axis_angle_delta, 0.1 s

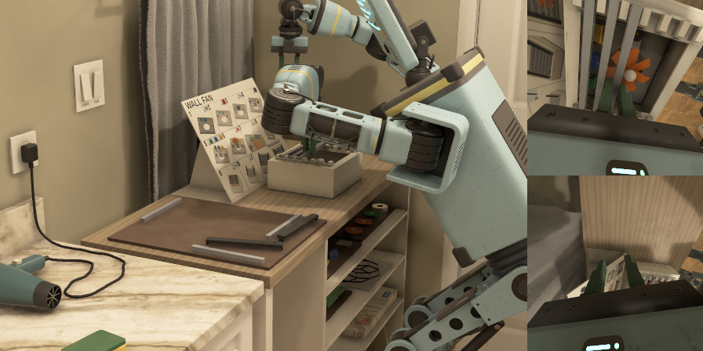R 611 -265 266, 1 0 -100, -96 -29 -1, 32. L 447 -11 105, -1 -3 -100, -100 7 1, 11. Base. Camera -333 2147 706, 38 -88 -28, -92 -39 0

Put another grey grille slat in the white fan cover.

right position: 0.0 0.0 0.0
left position: 0.0 0.0 -0.4; rotation: 0.97 -0.23 -0.05 1.5; gripper: 0.0
base: 0.0 0.0 0.0
